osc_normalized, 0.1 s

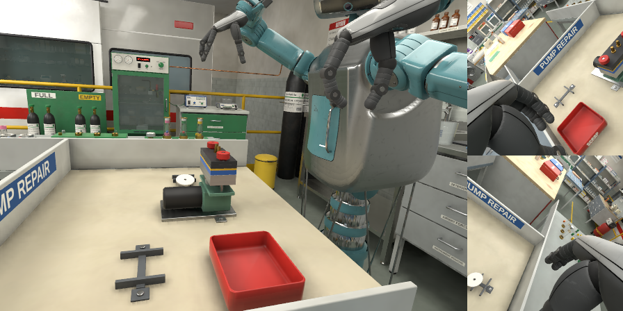R 464 -33 369, 0 0 -100, 100 0 0, 96, tips 15 -12 123, 21 106 124, 4 106 125. L 318 466 280, 0 -1 -100, -100 0 0, 33, tips 15 -23 124, 24 -71 125, 6 -71 125. Base. Camera 535 834 284, -13 -96 -24, -99 12 6

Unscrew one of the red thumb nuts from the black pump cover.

[0.000, 0.000, 0.000, 0.000, 0.000, 0.000, -1.00, 0.000, 0.000, 0.000, 0.000, 0.000, 0.000, 0.000, 0.000, 0.000, 0.010, -0.009, -0.006, -0.006, -0.004, -0.007, 0.26, 0.000, 0.000, 0.000, 0.000, 0.000, 0.000, 0.000, 0.000, 0.000, 0.000, 0.000, 0.000]
